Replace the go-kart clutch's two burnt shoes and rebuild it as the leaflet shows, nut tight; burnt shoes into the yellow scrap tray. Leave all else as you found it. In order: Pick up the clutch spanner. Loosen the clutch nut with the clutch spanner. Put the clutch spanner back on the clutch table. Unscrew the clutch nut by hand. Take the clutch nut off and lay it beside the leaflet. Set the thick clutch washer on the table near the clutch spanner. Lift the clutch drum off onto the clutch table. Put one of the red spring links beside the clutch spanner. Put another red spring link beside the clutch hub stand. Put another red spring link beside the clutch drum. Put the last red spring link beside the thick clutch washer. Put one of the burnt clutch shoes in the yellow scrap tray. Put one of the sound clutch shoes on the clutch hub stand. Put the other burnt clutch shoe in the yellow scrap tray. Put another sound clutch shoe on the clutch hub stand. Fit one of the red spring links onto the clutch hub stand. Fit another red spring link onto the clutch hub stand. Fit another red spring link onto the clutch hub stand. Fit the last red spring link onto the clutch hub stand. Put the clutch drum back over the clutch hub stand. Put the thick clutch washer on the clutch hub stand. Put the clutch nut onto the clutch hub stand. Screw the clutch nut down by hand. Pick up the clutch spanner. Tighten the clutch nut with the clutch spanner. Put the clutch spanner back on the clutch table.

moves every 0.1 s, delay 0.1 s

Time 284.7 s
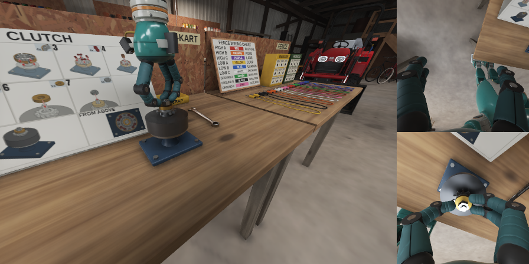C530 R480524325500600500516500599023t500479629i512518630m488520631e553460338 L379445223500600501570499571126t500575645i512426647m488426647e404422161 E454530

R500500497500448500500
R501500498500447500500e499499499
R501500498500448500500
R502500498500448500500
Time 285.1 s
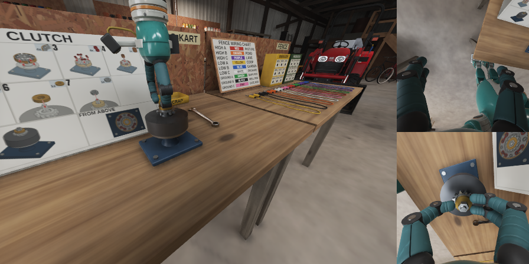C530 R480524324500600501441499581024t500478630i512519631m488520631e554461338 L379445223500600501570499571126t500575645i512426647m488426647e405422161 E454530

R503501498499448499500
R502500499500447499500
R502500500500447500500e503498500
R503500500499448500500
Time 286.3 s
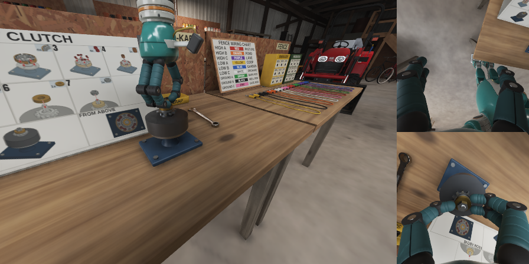C530 R483524324500600500484500401024t500478630i512519631m488520631e556462338 L379446223500600501570499571126t500575645i512426647m488426647e405422161 E454530

R500500501500483500500
hold
hold
Rt500505500i500496500m500496500
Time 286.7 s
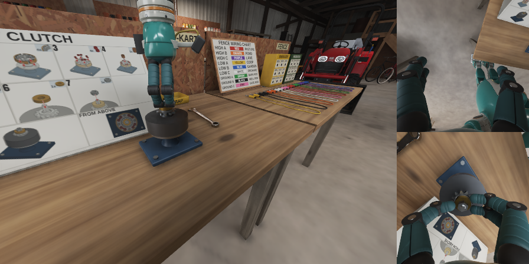C530 R483524324500600500506500400024t500478630i512519631m488520631e556462338 L379445223500600501570499571126t500575645i512426647m488426647e405422161 E454530

Rt500506500i500495500m500495500
Ri500495500m500495500
Rt500503500i500495500m500495500
Rt500498500i500495500m500495500
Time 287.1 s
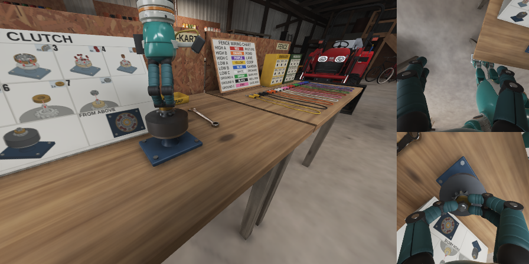C530 R483524324500600500505500400014t500484630i512515631m488515631e556462338 L379446223500600501570499571126t500575645i512426647m488426647e405422161 E454530

Rt500498500i500498500m500498500
Rt500502498i500499498m500498498
Rt500506496i500497497m500496497
R500500501500501500500t500505498i500498499m500497498
R500500500500506500500m500496499
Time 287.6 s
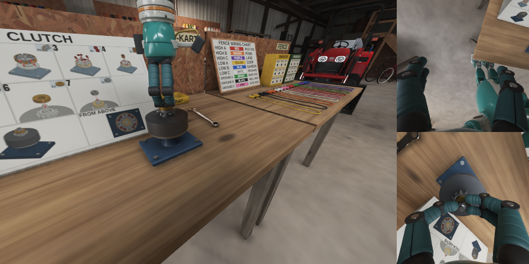C530 R483524324500600500505500400010t500484628i512510629m488513630e556462338 L379446223500600501570499571126t500575645i512426647m488426647e405422161 E454530

R500501500500514500500i500499500
R499501499500526500500m500495498
R499501498500536500500t500504499i500498500m500494498
R499501498500539501500m500493497e500497500
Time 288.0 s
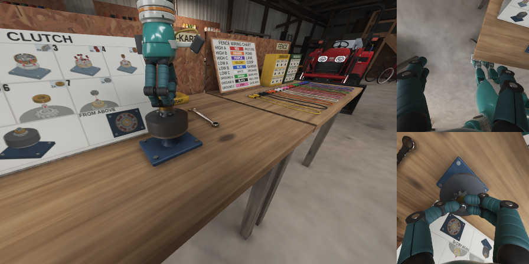C530 R482524324500600500476500403009t500485629i512509629m488514631e556462338 L379445223500600501570499571126t500575645i512426647m488426647e404422161 E454530

R499501498500539500500t500505498i500498500
R499500499500539500500t500506497i500498499m500492496
R498500499500539500500t500507496i500497498
R498501499500538500500t500508496m500490495
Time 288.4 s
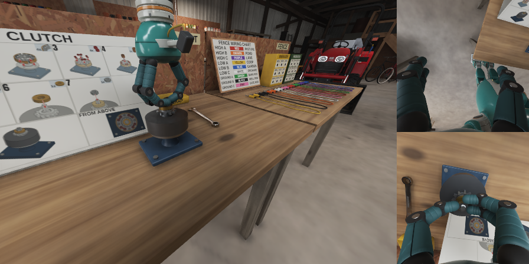C530 R482524324500600500425500433008t500485629i512507628m488513631e556462338 L379445223500600501570499571126t500575645i512426647m488426647e404422161 E454530

R498500499500538500500
R498500499500538500500t500509496i500498500m500489495e498497500
R497501499501538500500
R497501499501538500500
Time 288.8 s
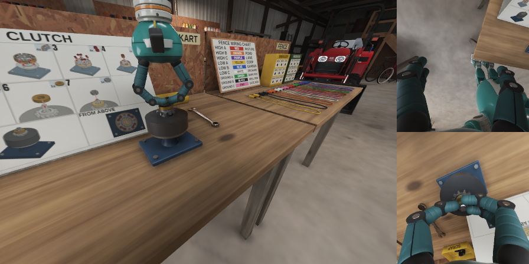C530 R481524323500600500401500485006t500486629i512504627m488514631e554461338 L379445223500600501570499571126t500575645i512426647m488426647e404422161 E454530

R497501500500538501500
R497501500500539501500t500507496i500501500m500491495
R497501500500538500500t500506497m500491496
R497501501500538500500i500502501e498498499
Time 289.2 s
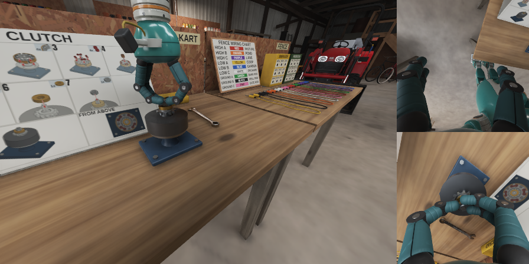C530 R481524323500600500409500542006t500486629i512504627m488514631e554461338 L379445223500600501570500571126t500575645i512426647m488426647e404422161 E454530

R497501501500539501500
R497500501500539501500
R498501501500538500500t500506497
R498501502500538500500
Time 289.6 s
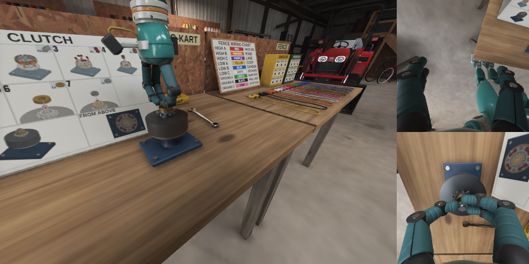C530 R480524324500600500447500585007t500486630i512505628m488514631e553461338 L379446223500600501570499571126t500575645i512426647m488426647e404422161 E454530

R498501502500539500500
R499501502500538500500e499497500
R499501502501538500500
R499501502501538500500
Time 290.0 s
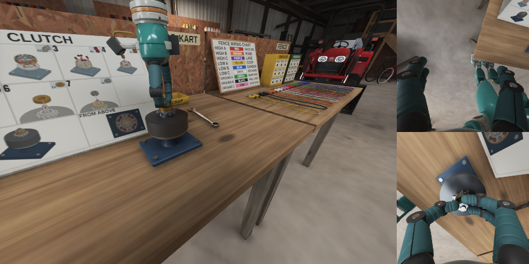C530 R480524325500600500503500600007t500486630i512506628m488514631e553461338 L379446223500600501570499571126t500575645i512426647m488426647e404422161 E454530

R499501502500538500500
R500501502500538501500
R500500502500538501500
R500500502500534500500
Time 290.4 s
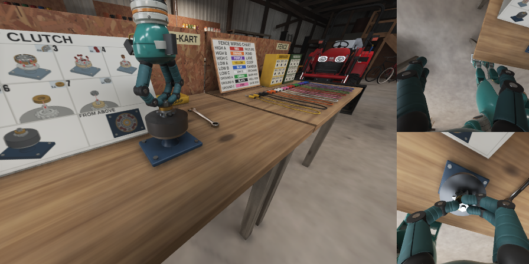C530 R480524325500600500557500582007t500486629i512506628m488514631e554461338 L379446223500600501570499571126t500575645i512426647m488426647e405422161 E454530

R500501501500528500500e499496500
R500501501500516500500
R499500501500505500500
hold
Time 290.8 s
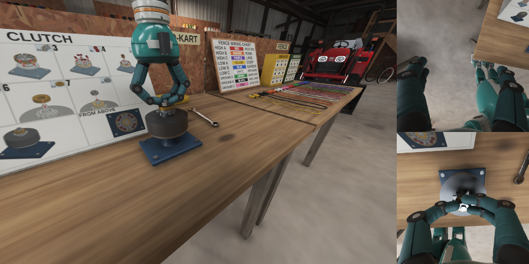C530 R480524326500600500581500558006t500486629i512506628m488514632e554459338 L379445223500600501570499571126t500575645i512426647m488426647e404422161 E454530

hold
R500500500500500500500
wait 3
Rt500503499m500494497
R499501500500499500500t500501500m500499500
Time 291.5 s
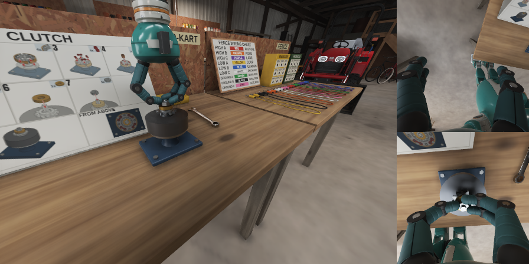C530 R480524326500600500581500558006t500486630i512506628m488514632e554459338 L379445223500600501570499571126t500575645i512426647m488426647e404422161 E454530

Rt500499500i500501500m500501500
R499500501t500497500i500503500m500503500
R500495501t500496500i500504500m500504500
R500490500t500494500i500510501m500506500
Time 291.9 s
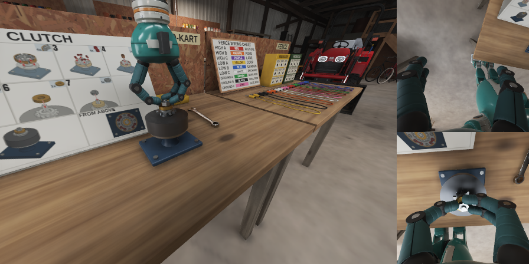C530 R480523326500600500581500559012t500484630i512508628m488517632e554459338 L379445223500600501570499571126t500575645i512426647m488426647e404422161 E454530

R500487500t500494500i500512502m500505499
R500488500m500503499
Ri500506501m500501499
R500498500
